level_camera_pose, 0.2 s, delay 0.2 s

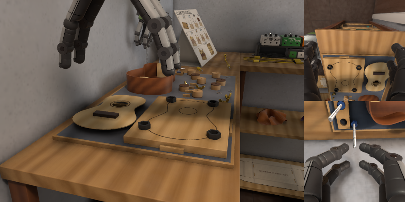R -38 153 1122, -24 97 8, -30 0 -95, 17, tips 18 -17 146, 18 17 147, -18 16 146, -18 -16 146. L -45 72 363, 0 100 0, -96 0 29, 126, tips 18 74 147, 18 -74 147, -18 -74 147, -18 74 147. Base. Camera 293, 0 34 94, 100 0 0
R491538530476597508470500405017t500500500i500500500m500500500r500500500 L489518341500600500404500529126t500500500i500500500m500500500r500500500 B500500500

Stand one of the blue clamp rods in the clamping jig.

R490549530476597508470500405018t500499500
